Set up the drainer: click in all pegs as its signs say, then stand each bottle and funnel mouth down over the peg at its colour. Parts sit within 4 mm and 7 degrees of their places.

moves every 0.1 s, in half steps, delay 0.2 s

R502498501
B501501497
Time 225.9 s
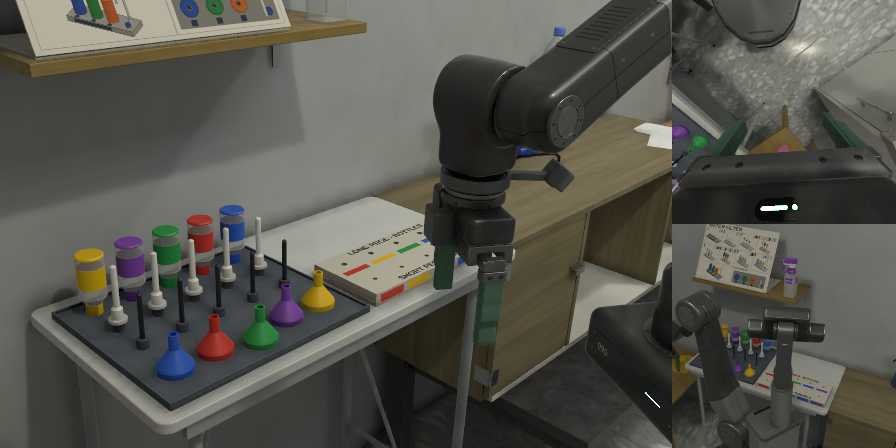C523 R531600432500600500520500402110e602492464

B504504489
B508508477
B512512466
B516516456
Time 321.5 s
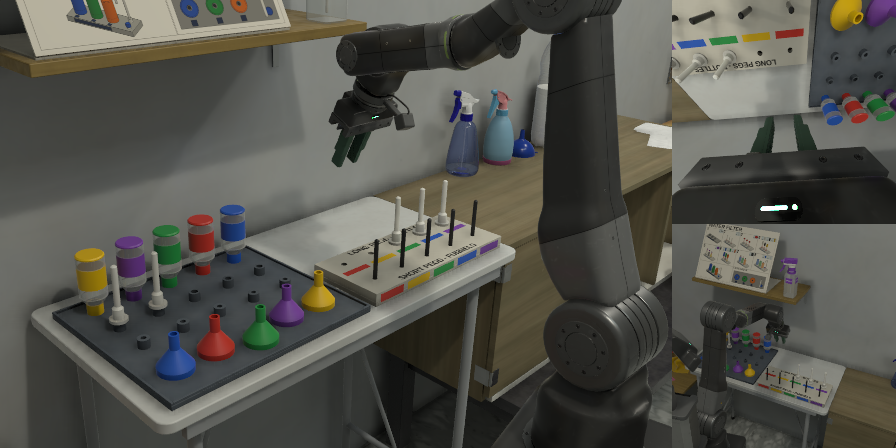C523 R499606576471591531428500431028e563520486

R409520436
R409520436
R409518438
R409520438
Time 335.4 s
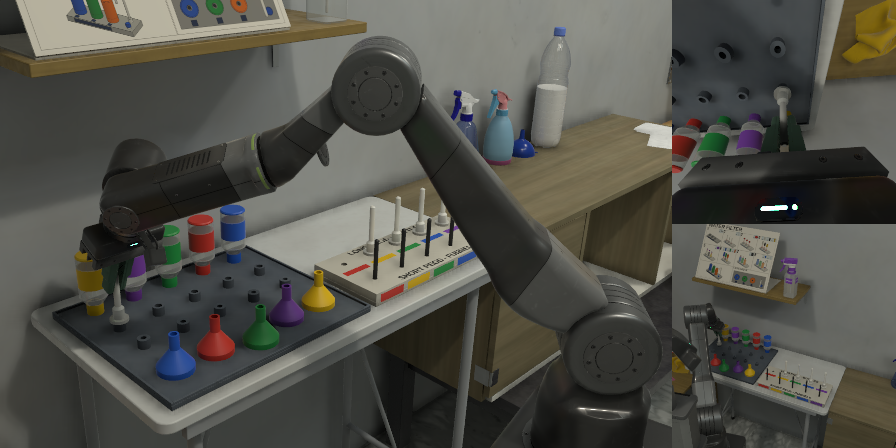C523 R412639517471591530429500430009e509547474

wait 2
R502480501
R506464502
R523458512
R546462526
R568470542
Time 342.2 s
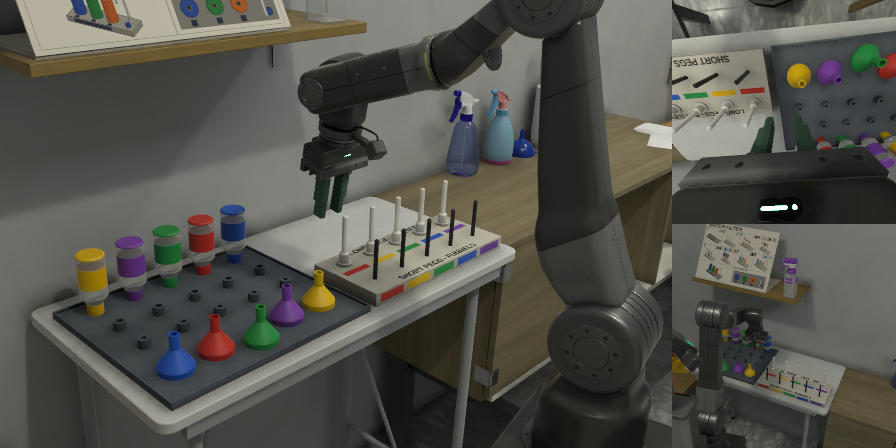C523 R493621547490599511428501430028e559521482

R451562425487500489500
R460556436492500493500
R471546455
R483528473
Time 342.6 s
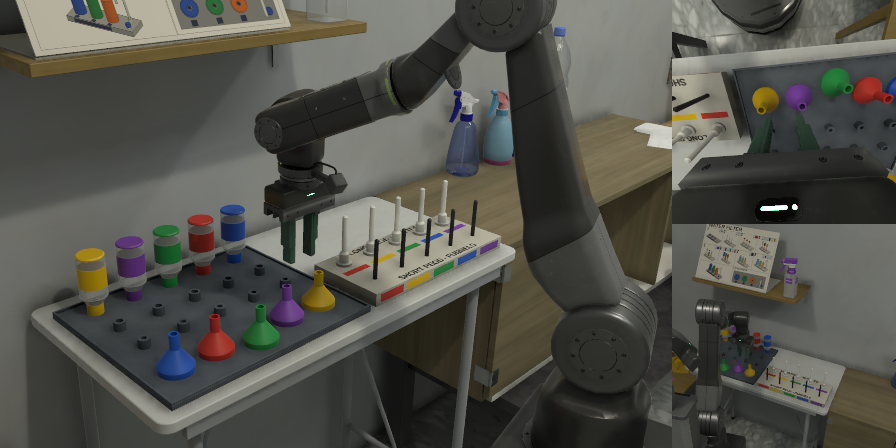C523 R482634531500600501429501430033e546525483

R493512489
hold
hold
R503518499
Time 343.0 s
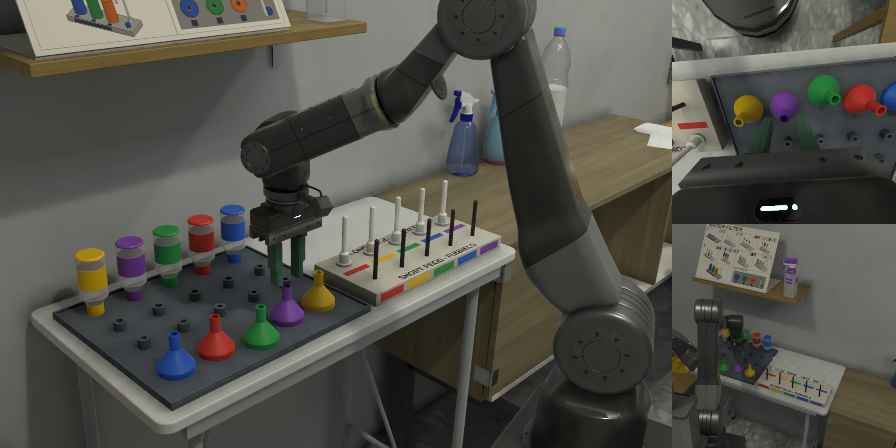C523 R479639526500600500429501430033e541527482

R504536499
R503536499
R503524499
R503512499
hold
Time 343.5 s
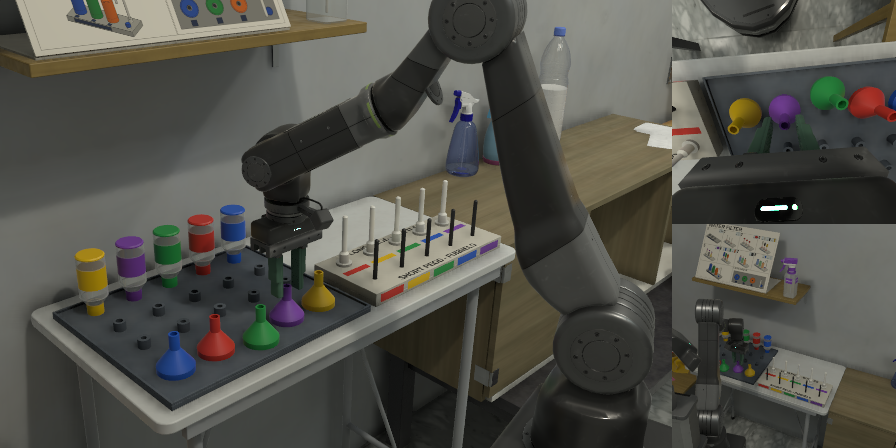C523 R479645526500600500429500430033e538528483

hold
R503498499500500500481
hold
hold
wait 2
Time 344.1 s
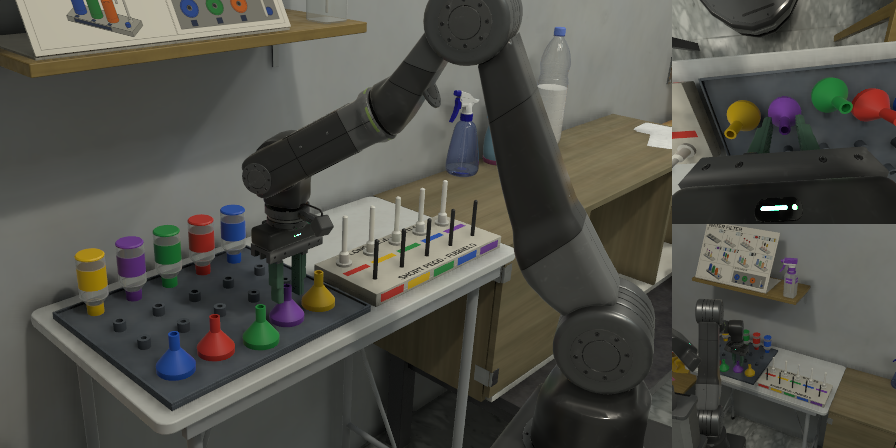C523 R479647526500600500429500430033e537529484

hold
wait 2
R500488500
R502472501
R506450502
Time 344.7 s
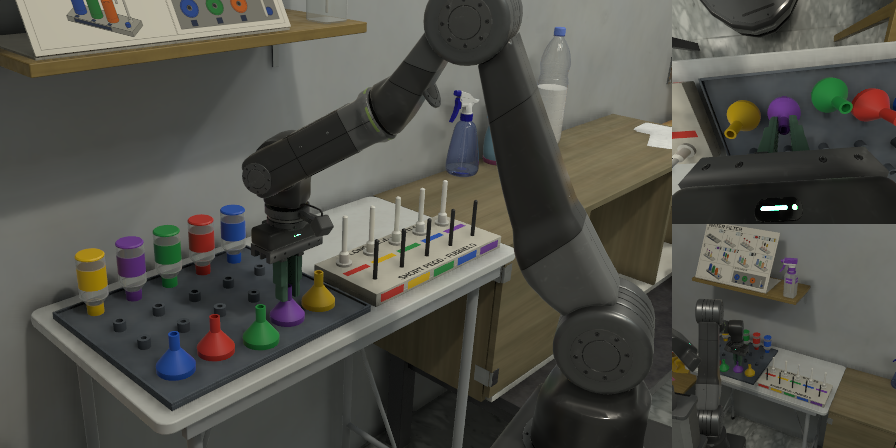C523 R479646526500600500429500430015e537529484

R513432504
R531418514
R553414524
R573428535
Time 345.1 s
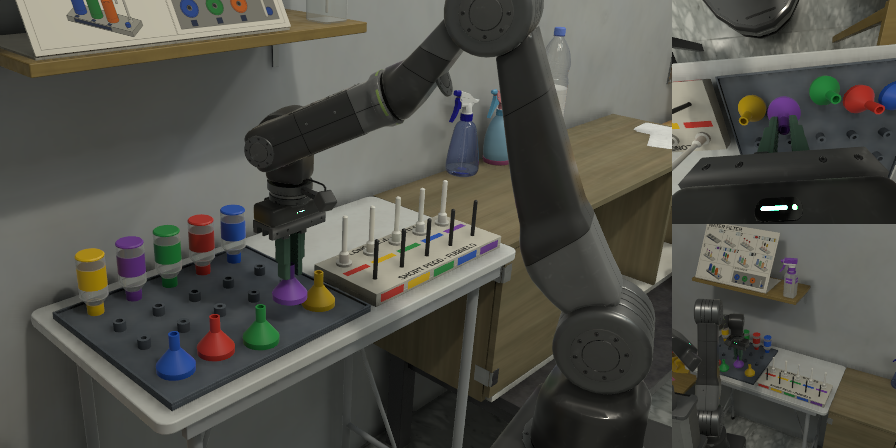C523 R481635527500600500429500430015e542526482

R586446541
R593464550
R595472557
R591482562
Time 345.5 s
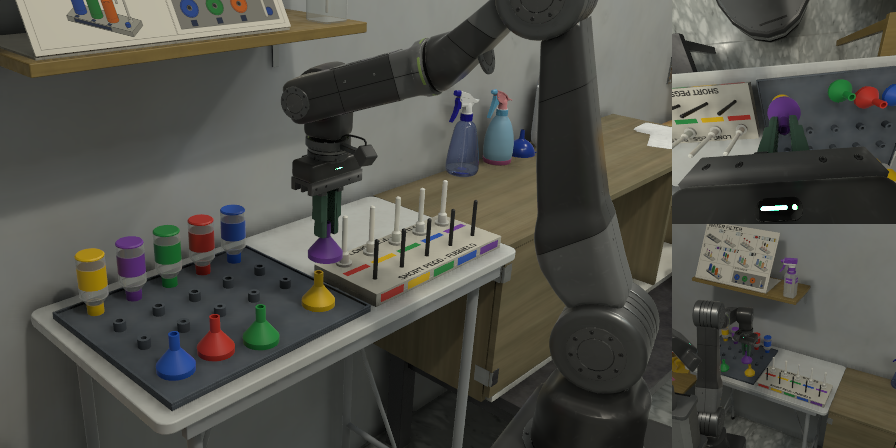C523 R497621535500600500429500430015e557521479

R587486567
R586490572
R582490576500502500500
R580494577
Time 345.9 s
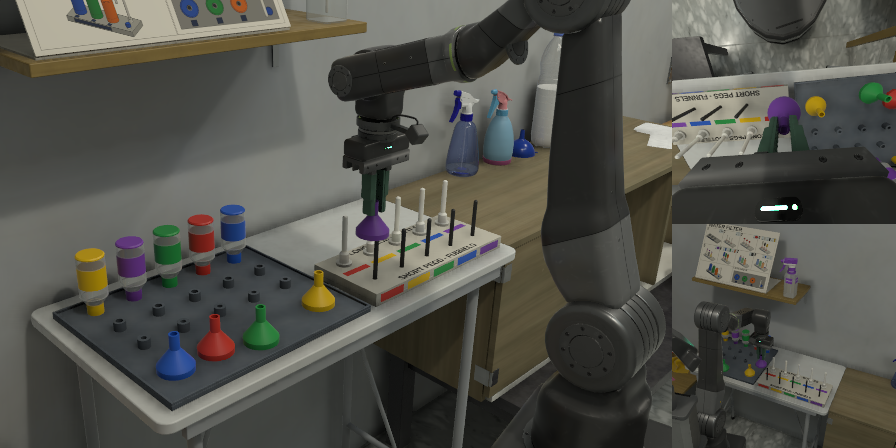C523 R516617549500600500429500430015e565519480

R579498579
R578498583
R576498582
R576500582
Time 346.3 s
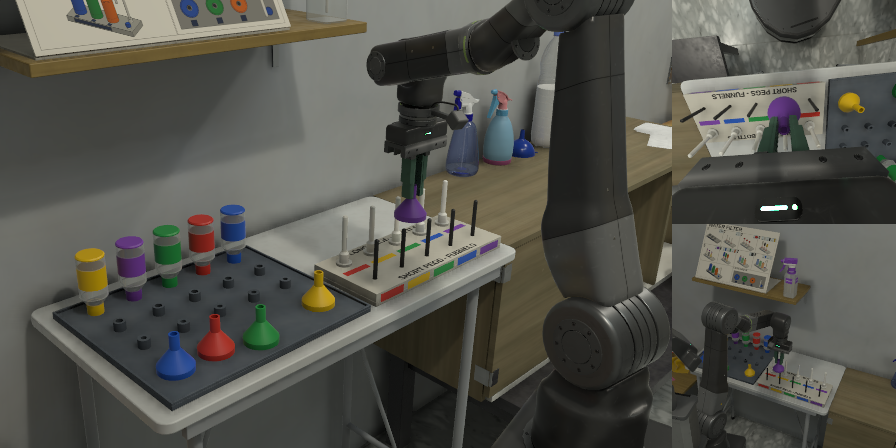C523 R534616565499600499428499431015e568520487

R574500581
R574500583
R574500581
R574504581
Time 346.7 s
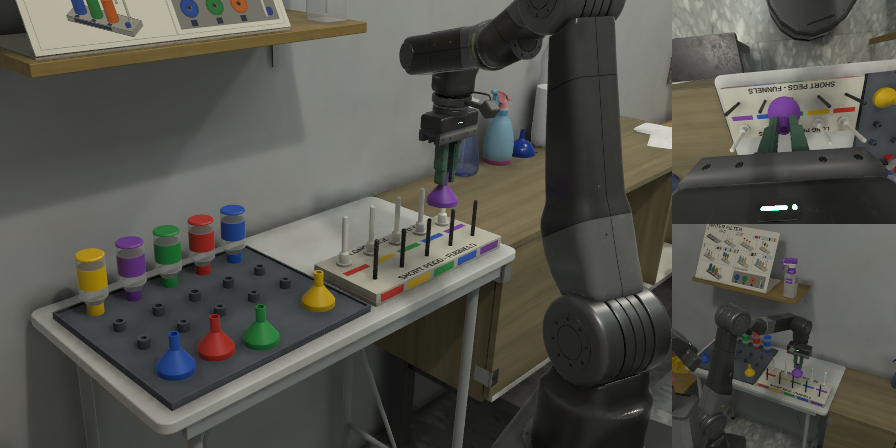C523 R550616583499600499428499431015e569523498

R570506576
R555512558
R538514538
R517510518
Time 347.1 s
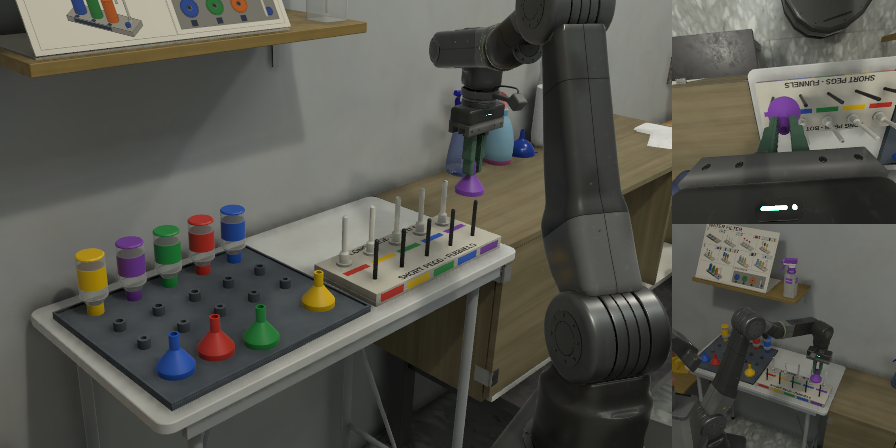C523 R566617601499600499428499431015e571528512

hold
hold
R501498498501502498500
R501498498
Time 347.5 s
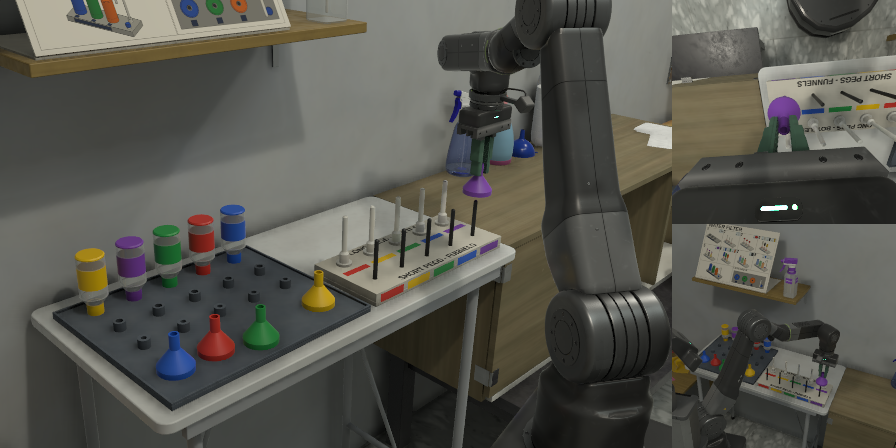C523 R569619604500600500428499431015e572531517

hold
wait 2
R499498496
R497498495
hold
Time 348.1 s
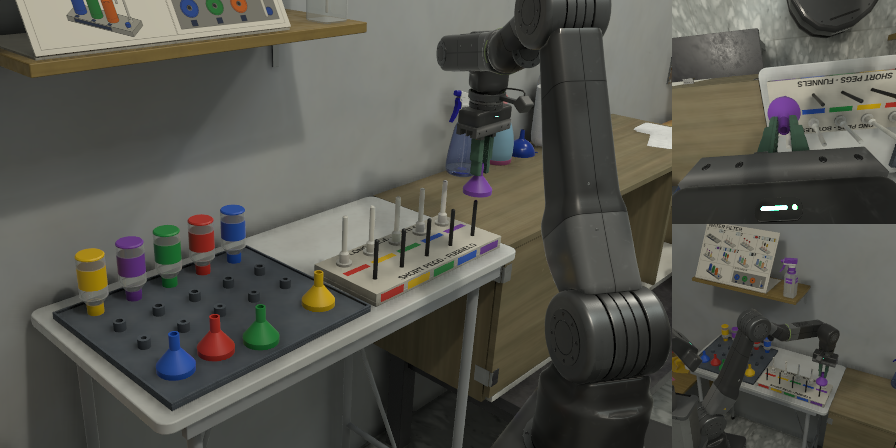C523 R569619604500600500427500431015e572531517

hold
hold
R501518496
R501538496
R501550496
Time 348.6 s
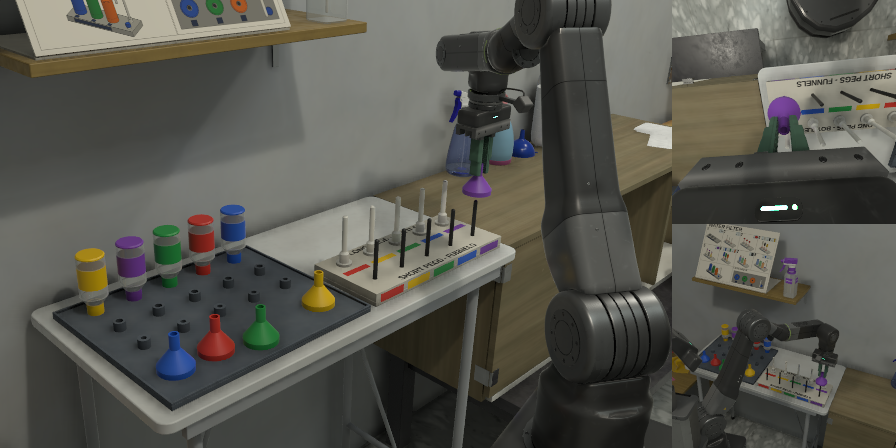C523 R569619604500600500427500431015e572530517

R499554497
R499556497
R501554498
R501546496
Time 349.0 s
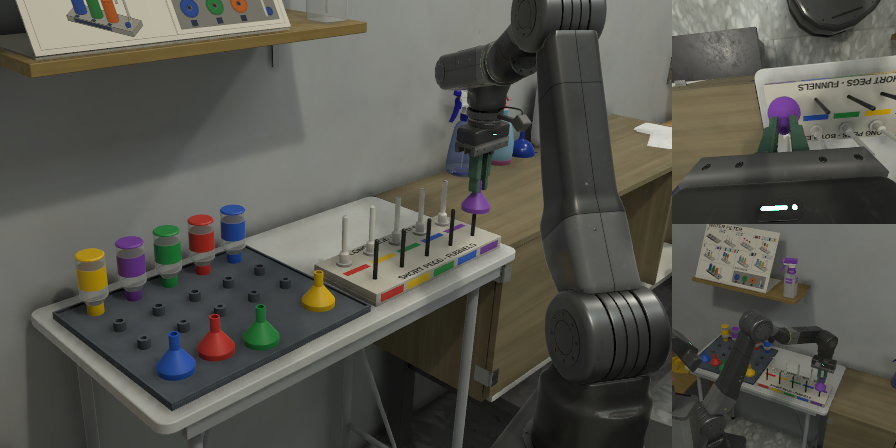C523 R569629604500600500427500431015e571532520

R501538498
R499526497
R501514498
R501504498
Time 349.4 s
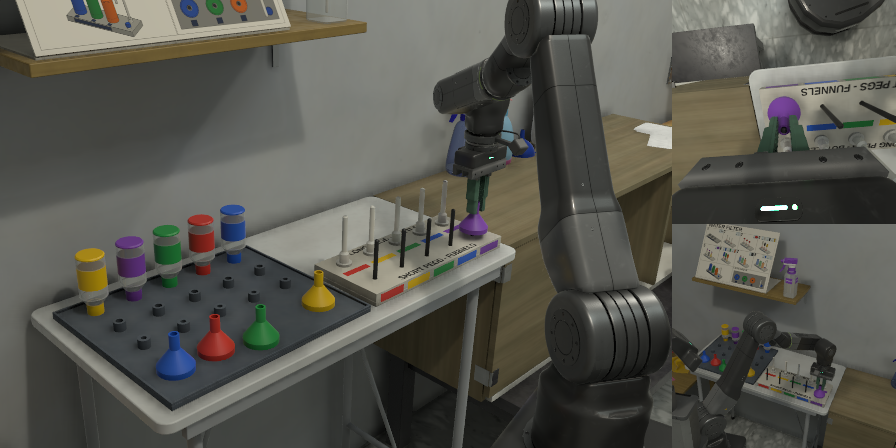C523 R569640604500600500427500431015e570535524

hold
hold
R501500498500500500518
hold
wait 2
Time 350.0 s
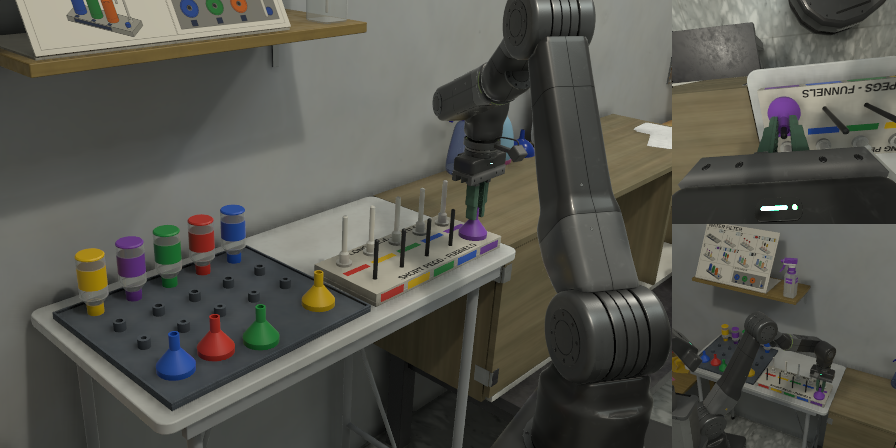C523 R569642604500600500427500431015e570536524

hold
hold
R499478496
R497446495
R494418494
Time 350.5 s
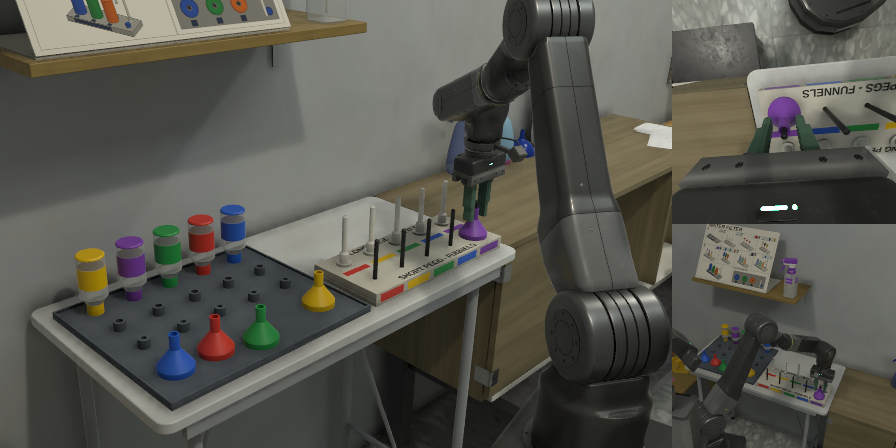C523 R569642604500600500427500431033e570536525

R491402489
R481396481
R470400471
R455420458
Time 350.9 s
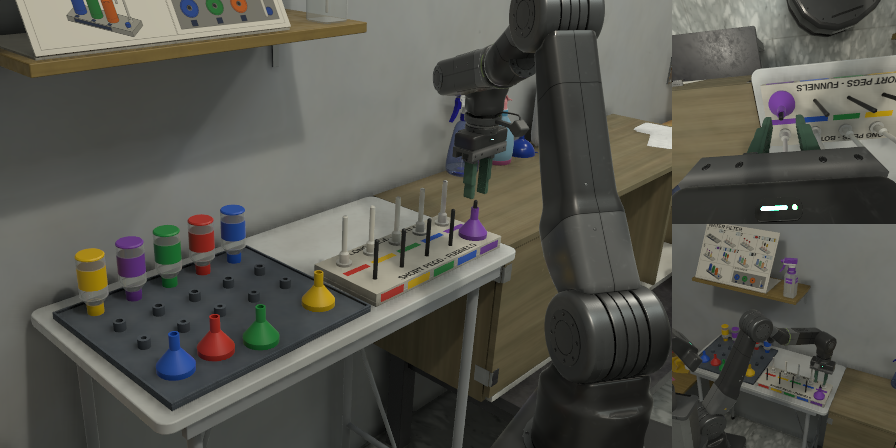C523 R567627603500600500427500431033e571531518

R439444442500498500500
R428472430
R425498427
R423514426
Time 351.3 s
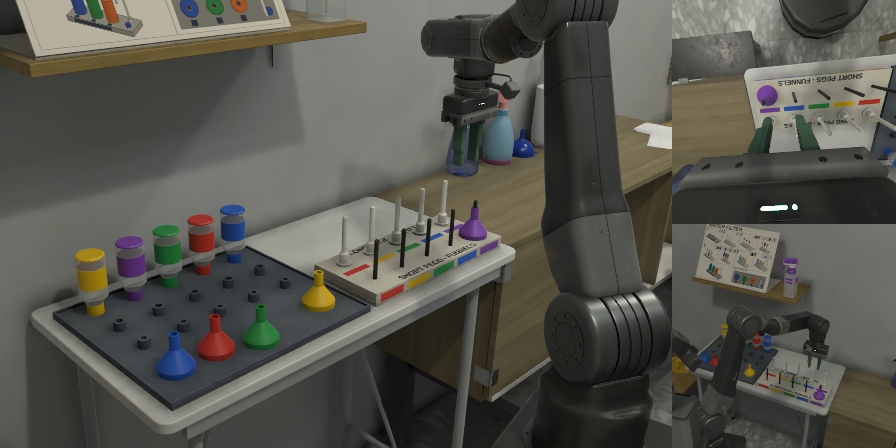C523 R558610594501600500428500431033e570525506

R421518426499500502500
R421518426
R421520428
R421520428
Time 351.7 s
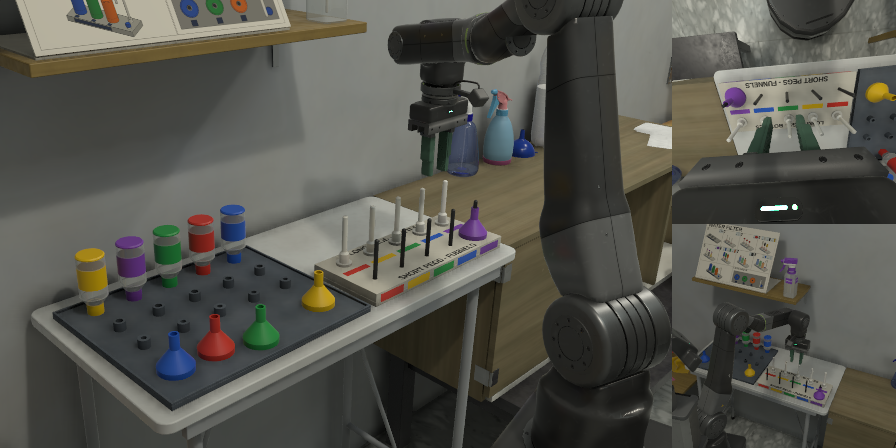C523 R541611579500600500428500431033e567522495

R423518426
R423518426
R423518428
R423518428
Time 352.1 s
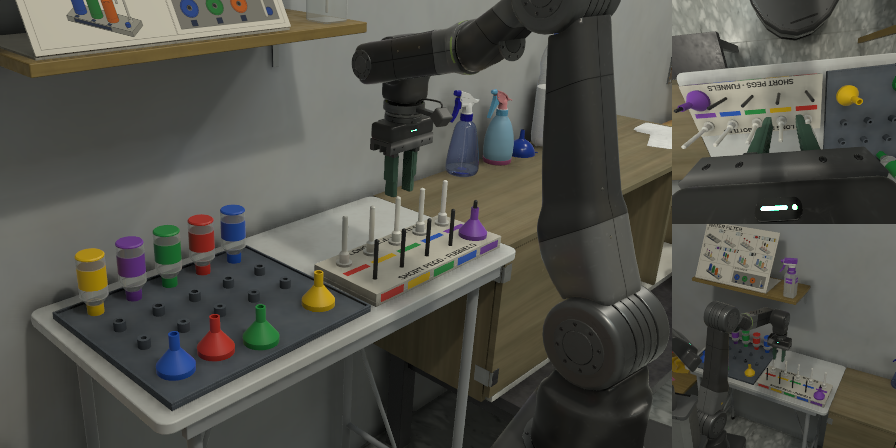C523 R524616563500600500428500431033e564521488

R423518426
R421520426
R423520428
R423518428
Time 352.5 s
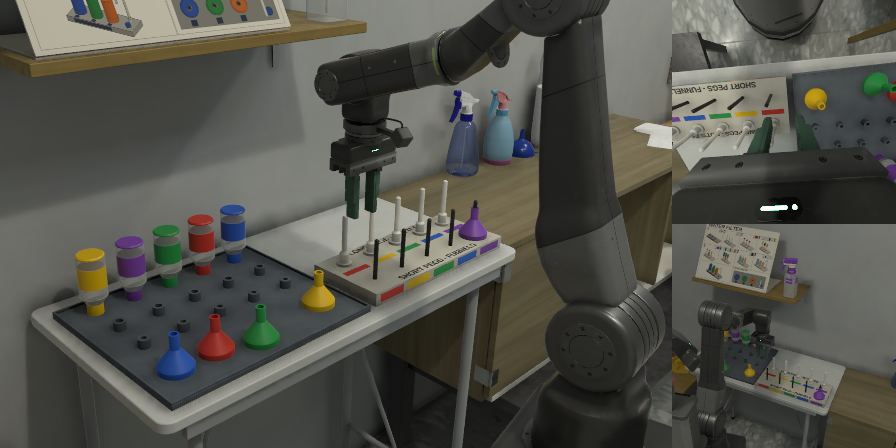C523 R507620548500600500428501431033e560521484

R423518426
R423518428499498502500
R423518428
R423518428
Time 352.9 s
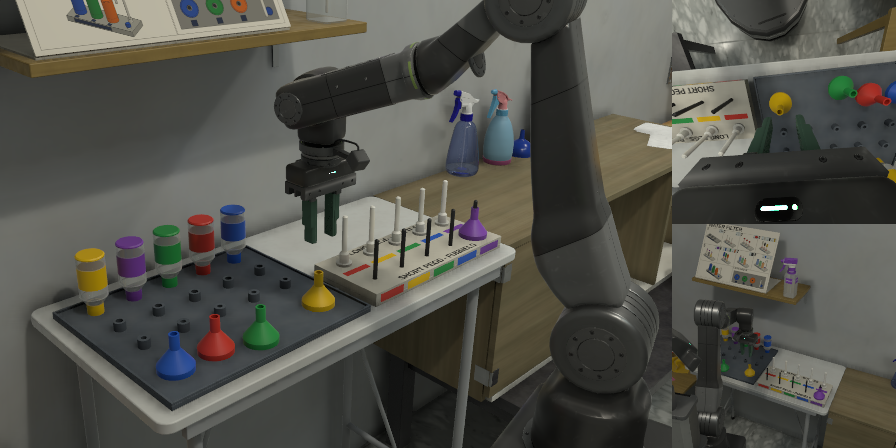C523 R490624532500600500428501431033e553522480

R423518428
R423520428
R423520428
R425518429
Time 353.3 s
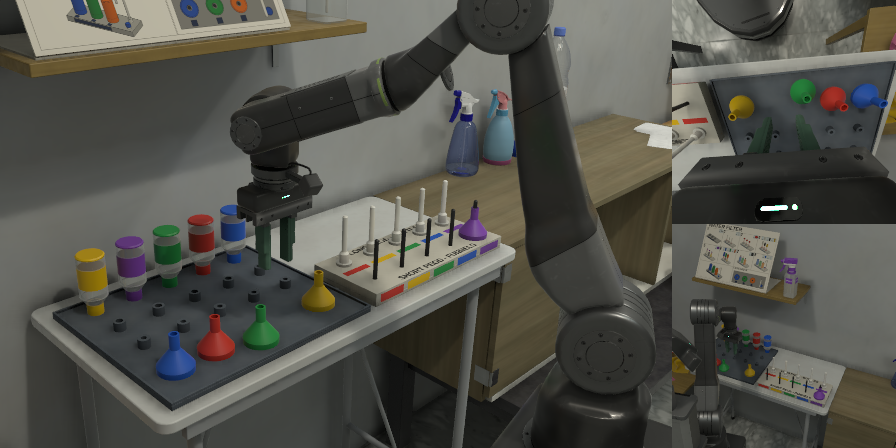C523 R473629517500600500429500430033e543525477

R425518427
R425520429
R426522431
R437520441
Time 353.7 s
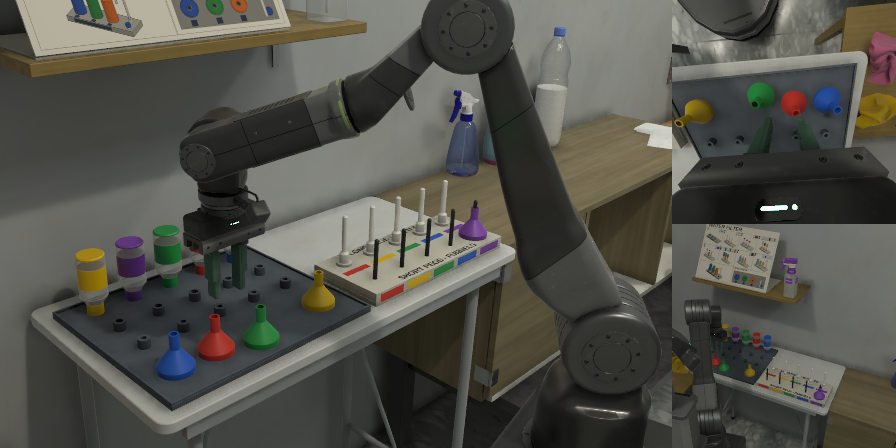C523 R456633501500600500428500430033e532530472

R454520455
R475514473
R490506491
hold
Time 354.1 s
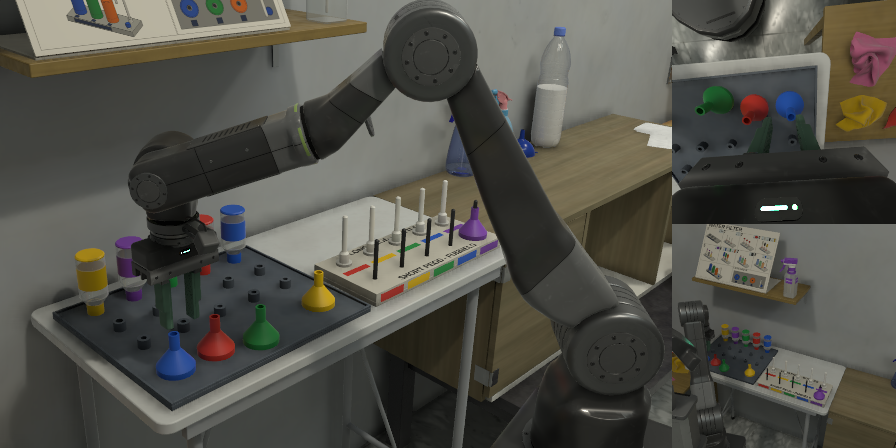C523 R442638489500600500429500430033e521536468

hold
hold
hold
hold
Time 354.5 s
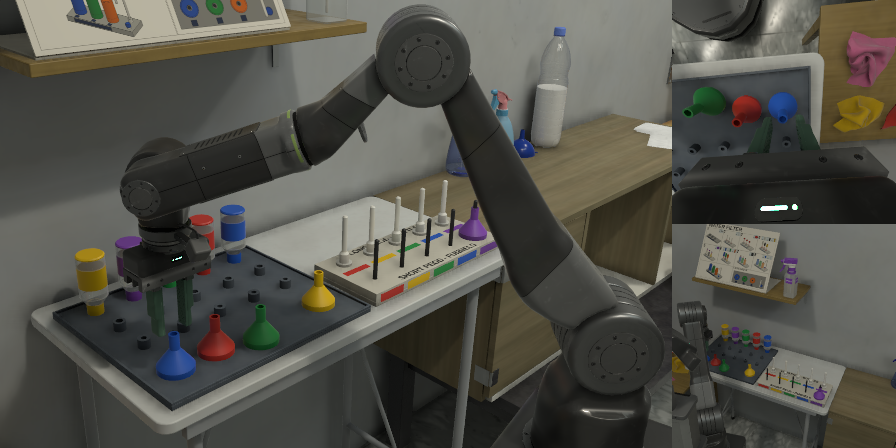C523 R440639487500600500429500430033e520537467

R506498502
R505498504
hold
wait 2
R503516499
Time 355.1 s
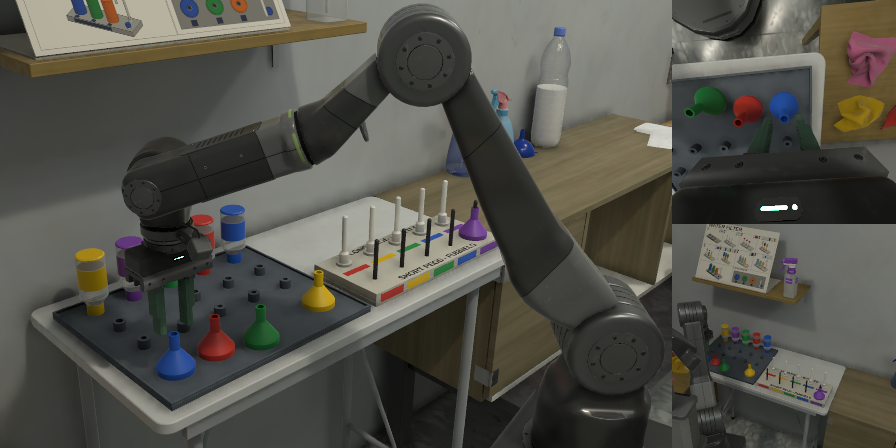C523 R441639488500600500429500430033e520537467

R503534499
R502536501
R502526501
hold
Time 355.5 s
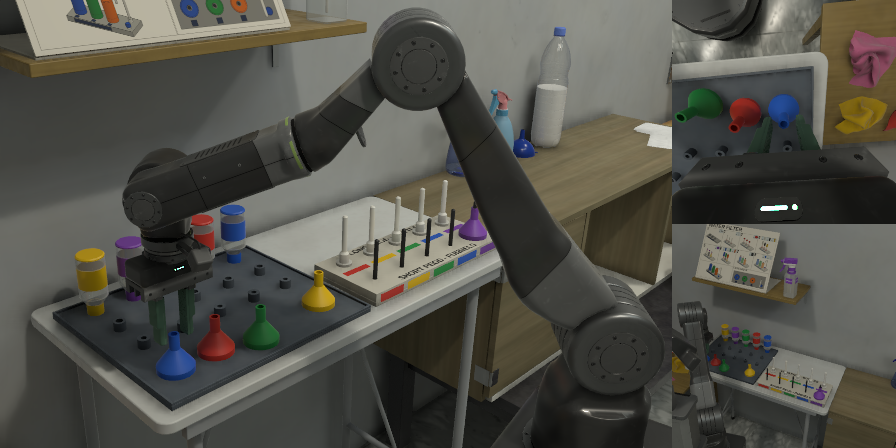C523 R441644488500600500429500430033e519538467

R503502499
hold
R502498501500500500480
hold
hold
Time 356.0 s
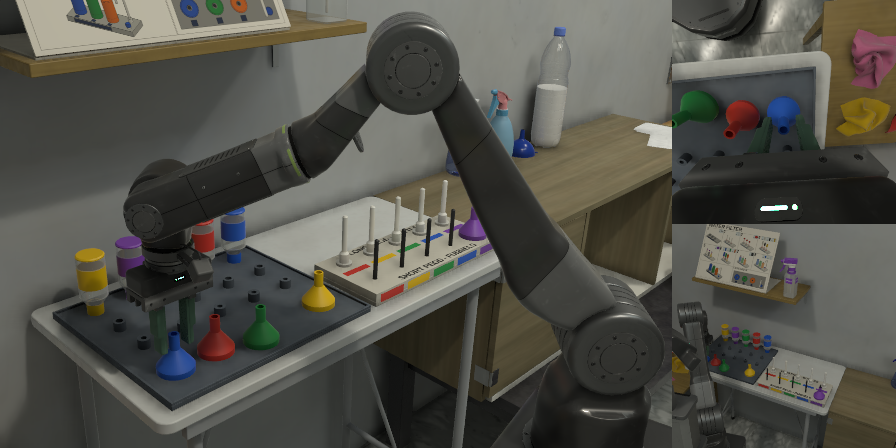C523 R441646488500600500429500430033e517539467

hold
hold
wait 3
R502486501
R504472501
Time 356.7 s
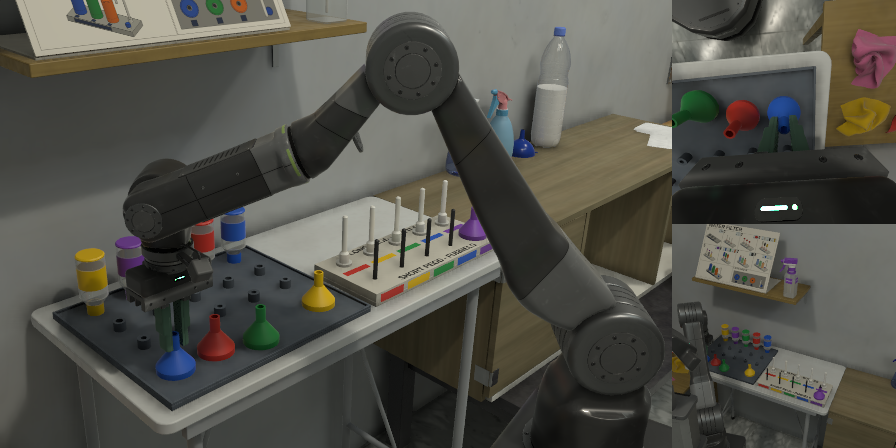C523 R441646488500600500429500430015e517539467

R506450502
R510432508
R523416520
R539412534
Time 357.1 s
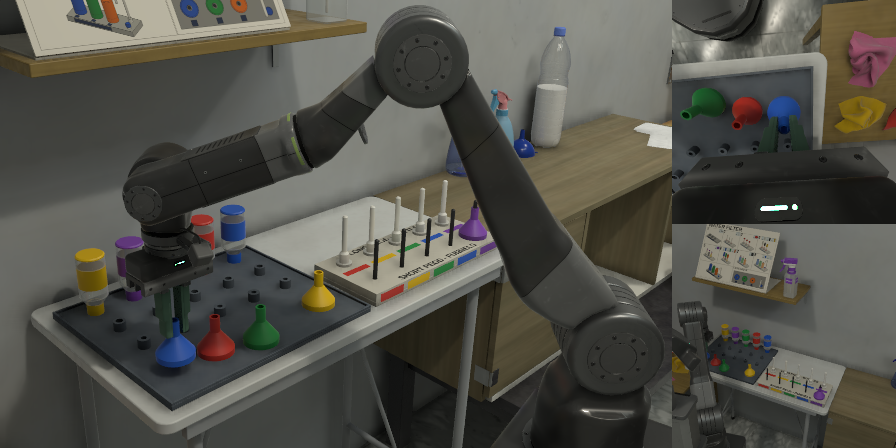C523 R441639488500600500429500430015e520537467

R557426550
R572448564
R579470572
R583486574
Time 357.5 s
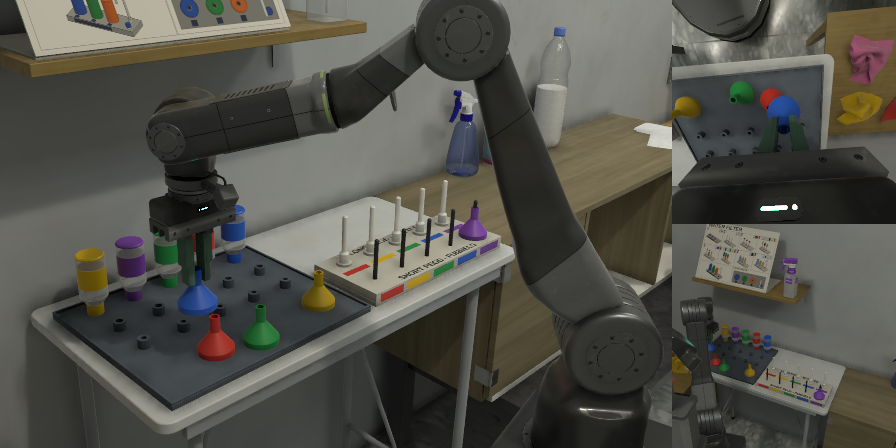C523 R450623497500600500429500430015e531530470

R585494574
R585494574
R583494574
R583496574
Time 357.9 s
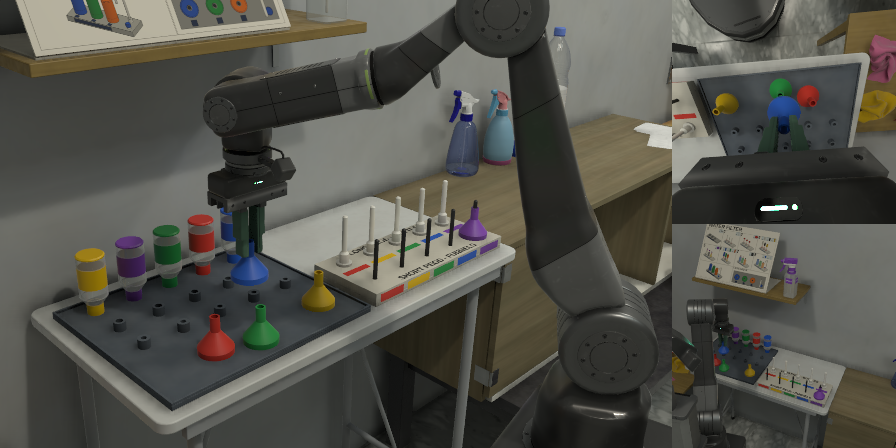C523 R468620512500600500429500430015e543525474

R584496576
R585494574
R583494574501502498500
R583494574
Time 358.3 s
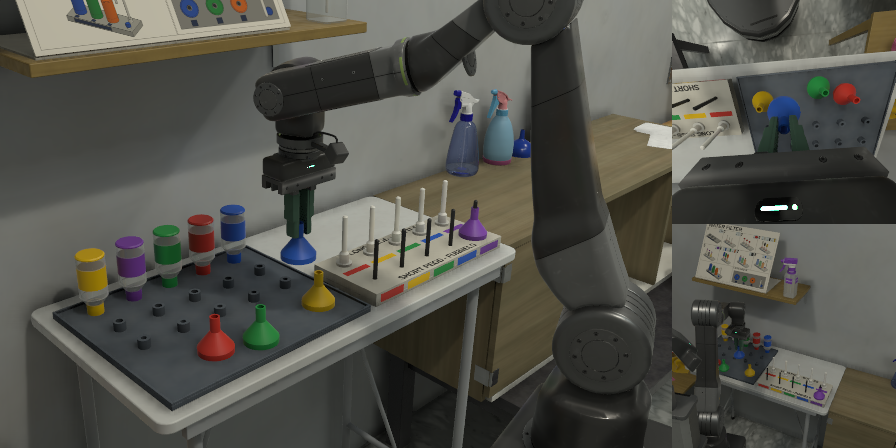C523 R486619529500600500429499430015e553522478

R583496574
R583496574
R582496576
R582496576
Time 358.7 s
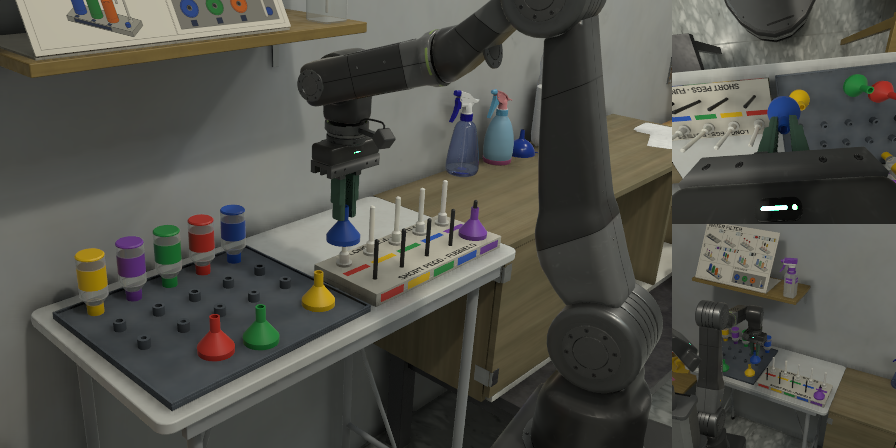C523 R504618545500600499428500431015e559520482

R583494574
R583494574
R583496574
R581496573
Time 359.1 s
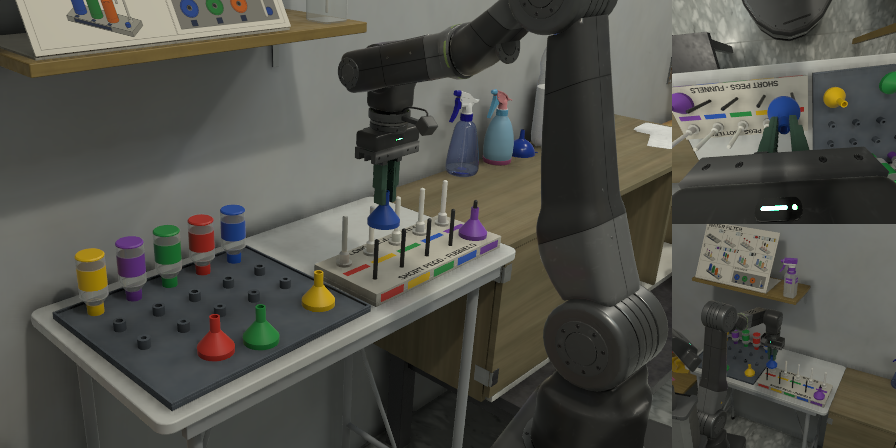C523 R522617561500600500428500431015e563521487

R581496573
R583496574
R582498571
R577502567
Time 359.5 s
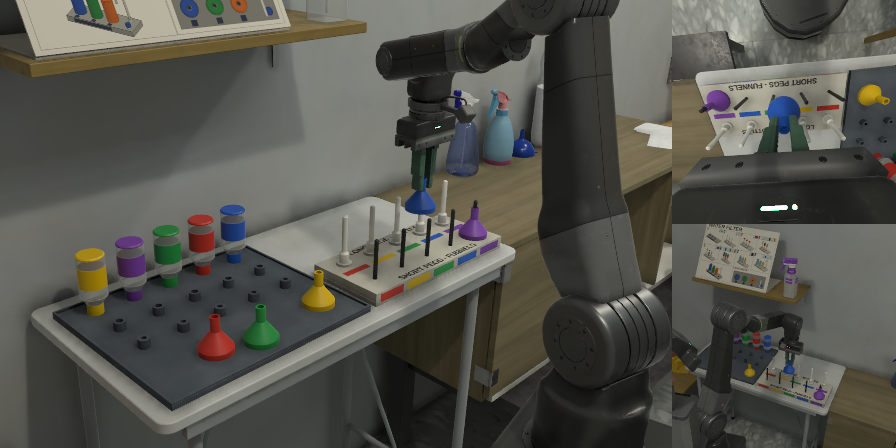C523 R540617577500600500428500431015e566522495

R560508554
R541512537
R520508517
hold
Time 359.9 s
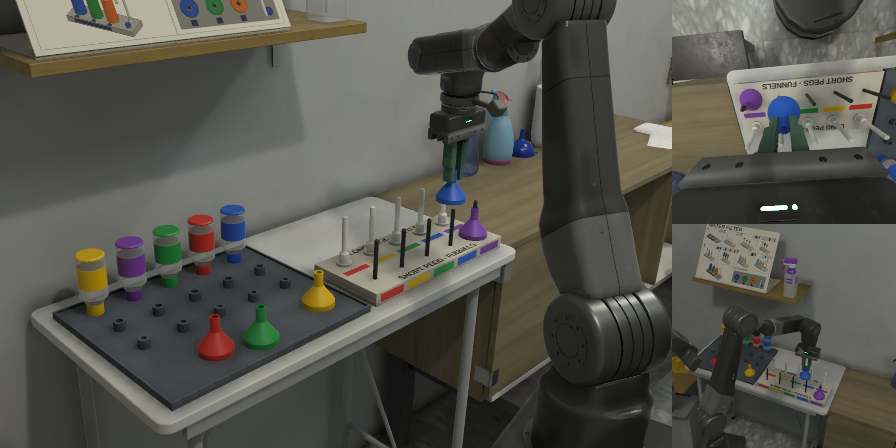C523 R554618591500600499428499431015e569525505

R501500496
hold
R501502498
R497516495
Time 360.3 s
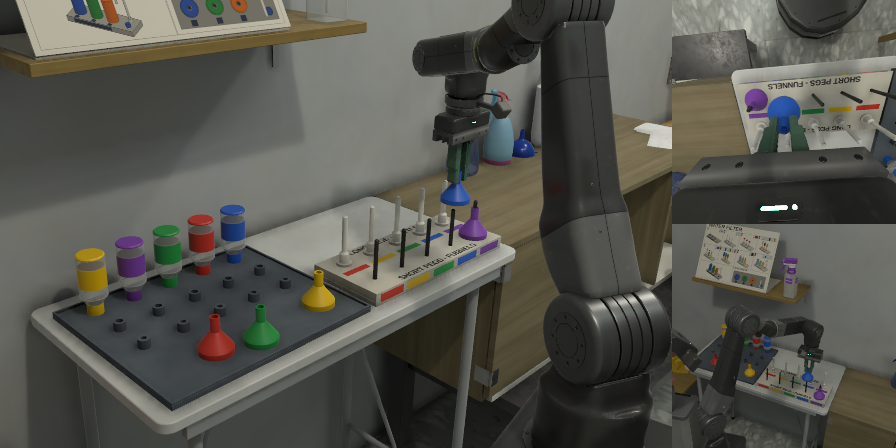C523 R556619592500600500428500431015e569526507

R498536493
R497550495
R499556497
R501556498
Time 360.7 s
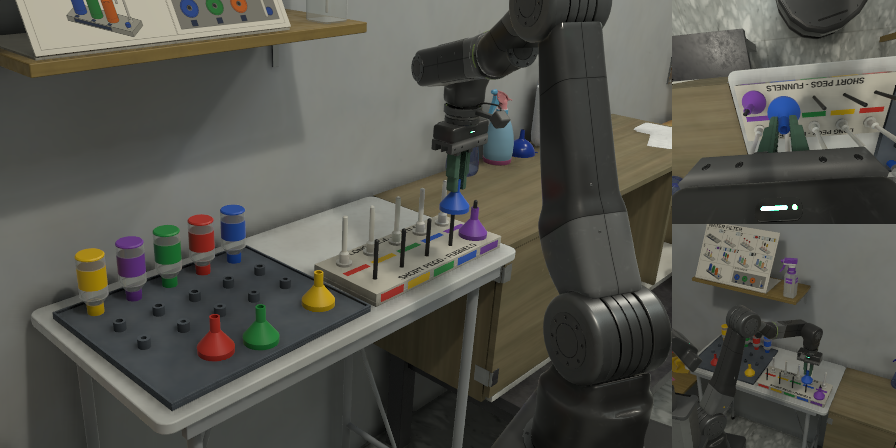C523 R556624591500600500428500431015e568527508

R501554498
R501546498
R499538497
R499526497
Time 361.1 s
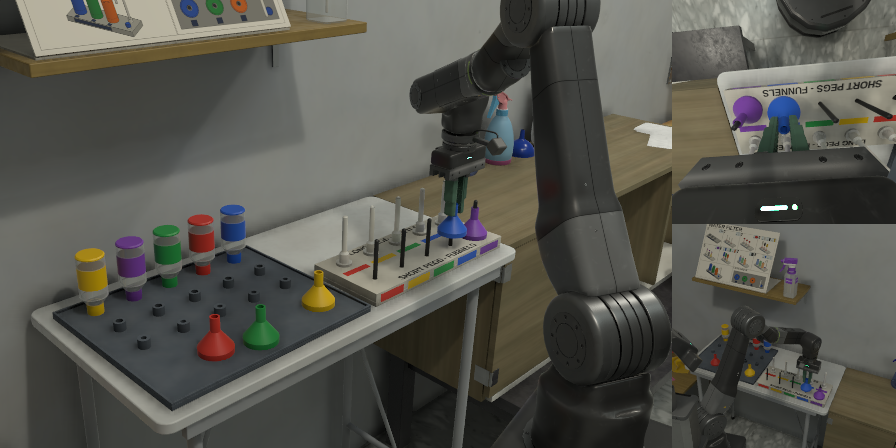C523 R556637592500600500428500431015e567529513

R501516496
hold
R501500498
hold
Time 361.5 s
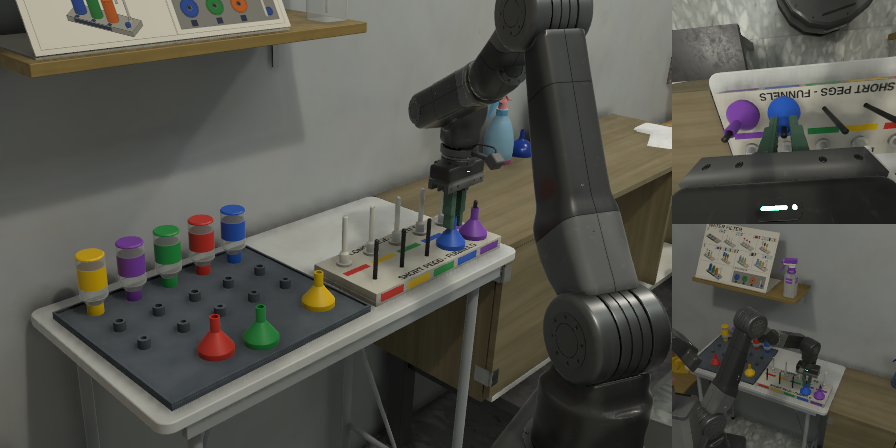C523 R556642591500600500428500431015e566531516

hold
R501500498500502500518
hold
hold
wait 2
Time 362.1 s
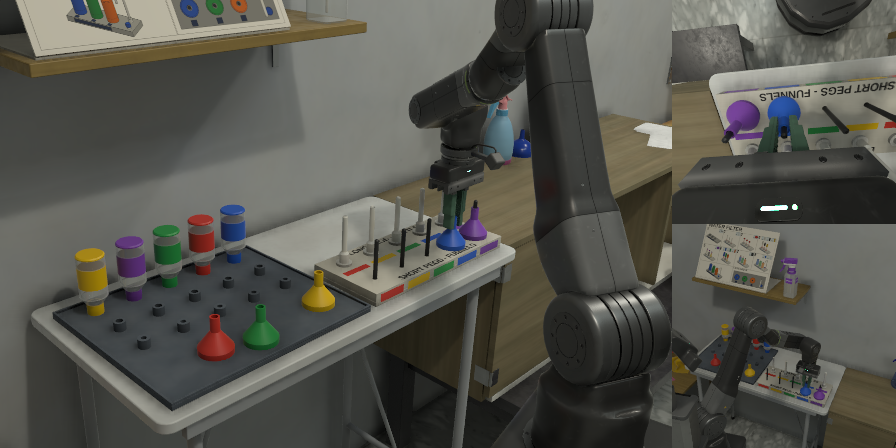C523 R556642591500600500427500431025e566531516

hold
R499478497
R497446495
R492418491
R486400485
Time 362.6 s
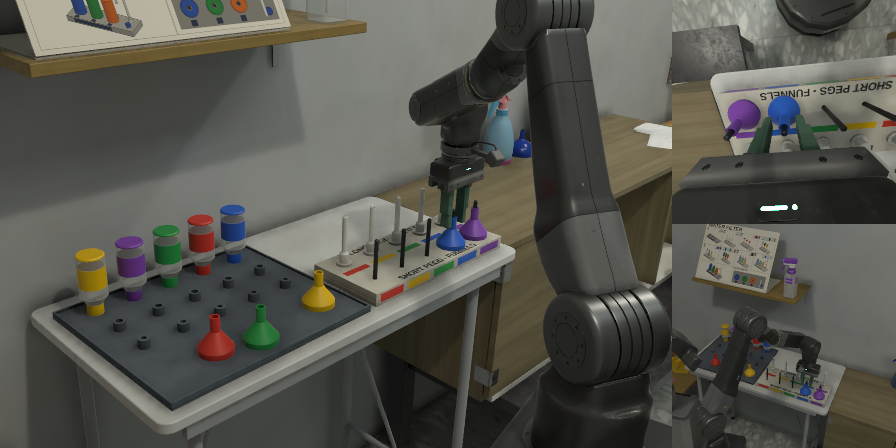C523 R556639592500600500427500431033e566531515

R475400473500498500500
R459410457
R445436444
R432464431
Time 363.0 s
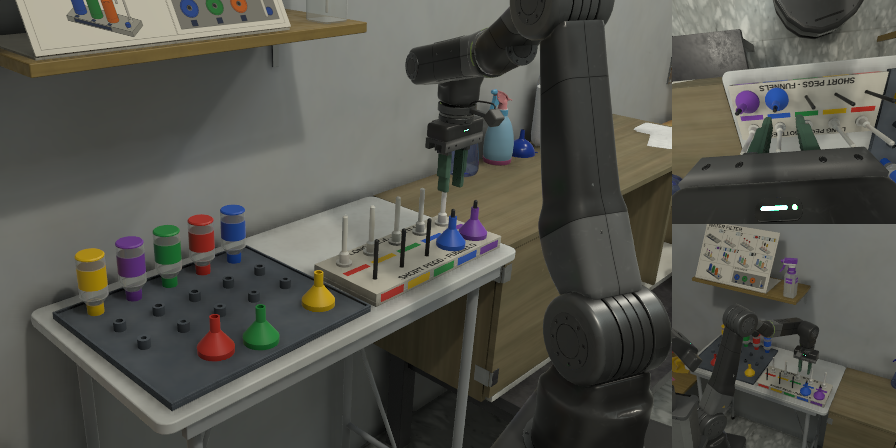C523 R551619587500600500428500431033e568525505

R424490424
R423504422
R423514422
R423518422
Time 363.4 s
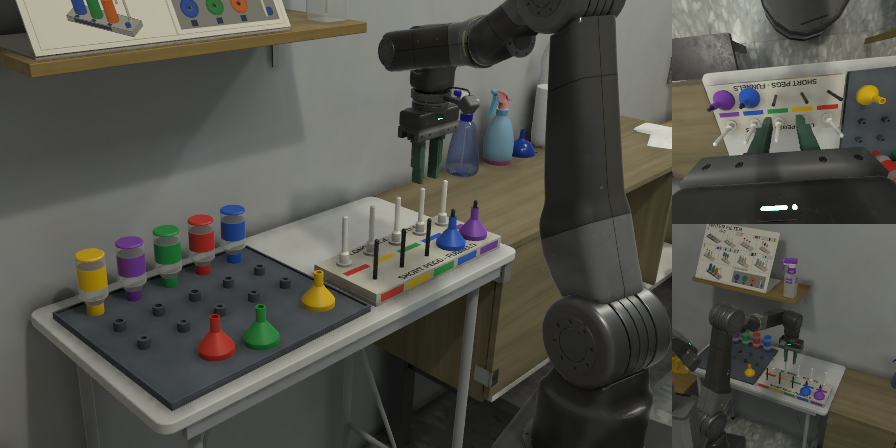C523 R536613573501600500428500431033e567521493

R423522422
R424524424
R426526425499498502500
R426526425
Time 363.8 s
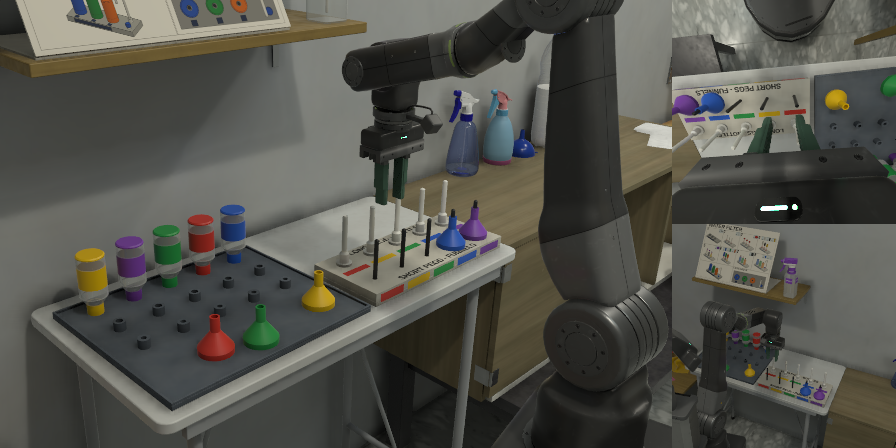C523 R519617556501600500428501431033e565520486

R426528425
R426530425
R425530427
R425530427
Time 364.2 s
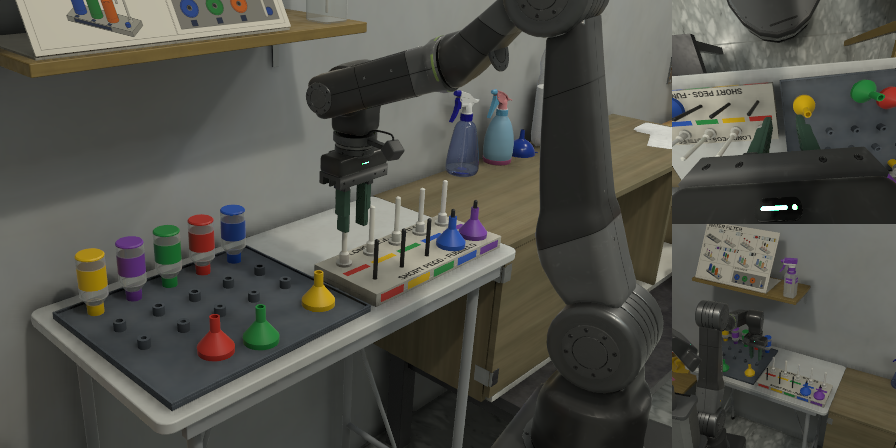C523 R503623540501600500429501430033e560520482

R426532425
R426530425
R427530427
R426532429
